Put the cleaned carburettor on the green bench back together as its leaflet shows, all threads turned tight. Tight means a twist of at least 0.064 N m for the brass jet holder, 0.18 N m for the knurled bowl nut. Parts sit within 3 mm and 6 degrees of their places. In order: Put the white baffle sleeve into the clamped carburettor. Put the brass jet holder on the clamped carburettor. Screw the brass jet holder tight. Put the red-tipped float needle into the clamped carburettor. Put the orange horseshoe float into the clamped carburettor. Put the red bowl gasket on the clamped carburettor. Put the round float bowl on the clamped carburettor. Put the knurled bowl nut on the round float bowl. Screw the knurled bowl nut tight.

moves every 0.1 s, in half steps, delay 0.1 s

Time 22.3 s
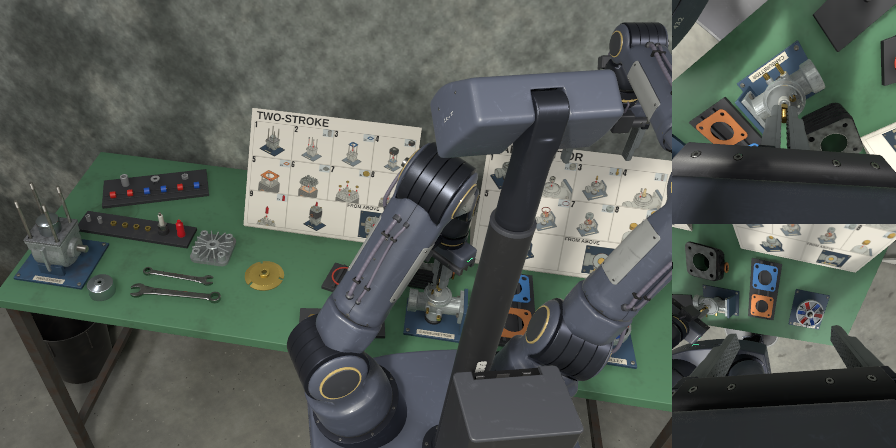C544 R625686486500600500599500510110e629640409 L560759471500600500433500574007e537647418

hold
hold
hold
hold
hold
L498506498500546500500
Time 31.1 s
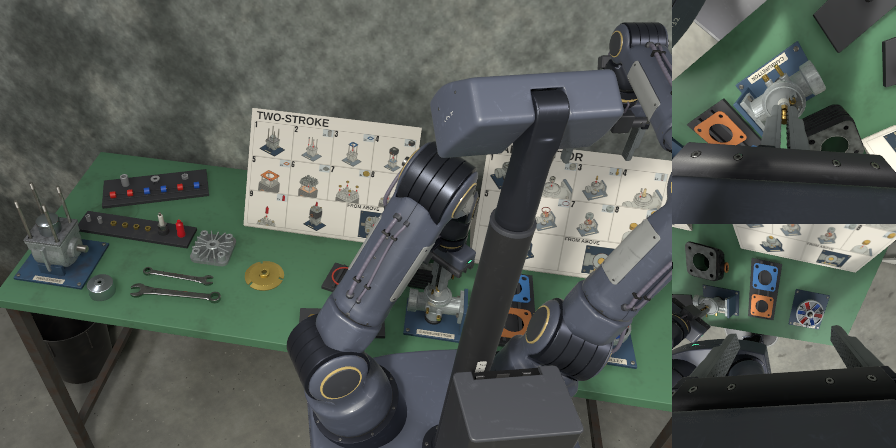C544 R625686486500600500599500510110e629640409 L559760471500600500433500574006e538647419

L498498498500588500500
L498498498500608500500
L498498498500612500500
L498498498500610500500
L498498498500610500500
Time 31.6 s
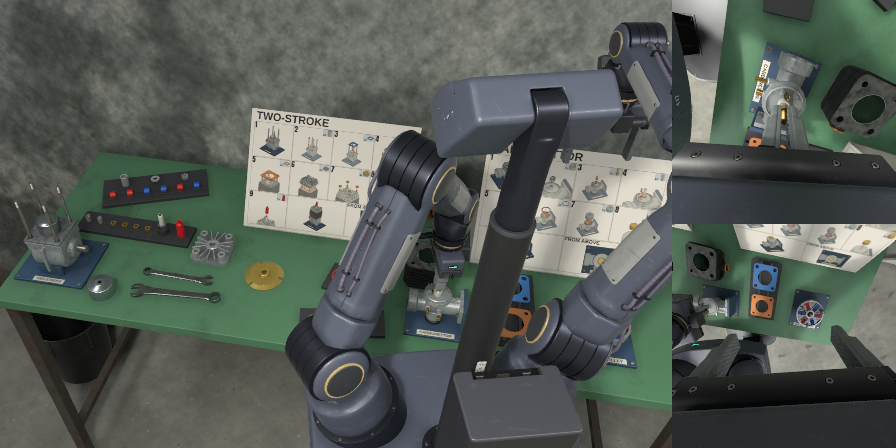C544 R625686486500600500599500510110e629640409 L559760471500600500501500600006e530646424

L498498498500614500500
L498498498500612500500
L498498498500612500500
L498498498500610500500
L498498498500612500500
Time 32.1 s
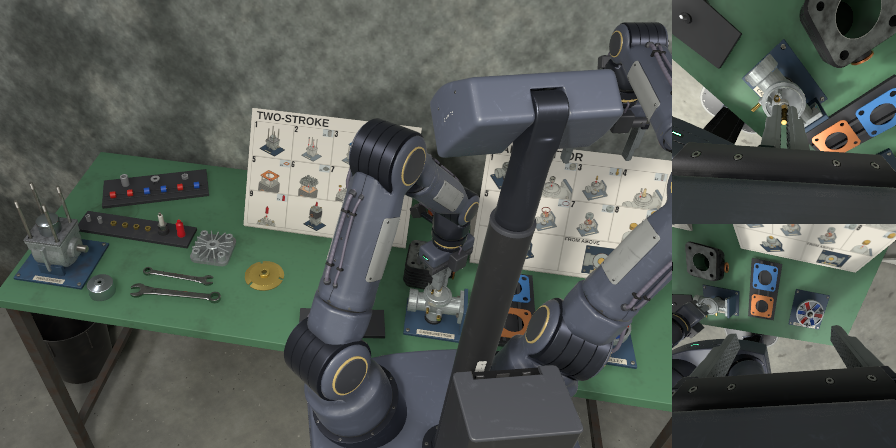C544 R625686486500600500599500510110e629640409 L559760471500600500587500550006e520646432

L499498496500610500500
L499498496500610500500
L499498496500610500500
L499498496500610500500
L499498496500612500500
